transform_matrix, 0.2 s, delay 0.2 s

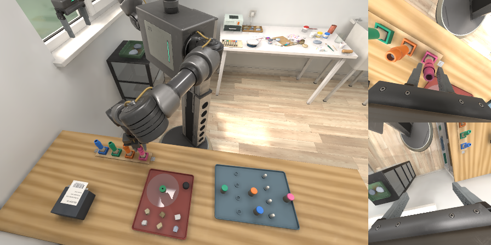R 390 -229 1352, 1 -9 -100, 79 61 -5, 110. L 435 189 901, 0 0 -100, -86 52 0, 37. Base. Camera 522 675 1646, -39 -50 -78, -78 63 -2
right matrix: -0.608 0.794 0.006 0.390 0.791 0.606 -0.089 -0.229 -0.074 -0.050 -0.996 1.352; gripper: 0.110
left matrix: -0.517 -0.856 -0.002 0.435 -0.856 0.517 0.001 0.189 0.001 0.002 -1.000 0.901; gripper: 0.037
base: 0.000 0.000 0.000

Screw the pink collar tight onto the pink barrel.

right matrix: -0.608 0.794 0.006 0.390 0.791 0.606 -0.089 -0.228 -0.074 -0.050 -0.996 1.351
left matrix: 0.358 -0.934 -0.002 0.436 -0.934 -0.358 -0.002 0.189 0.001 0.003 -1.000 0.902
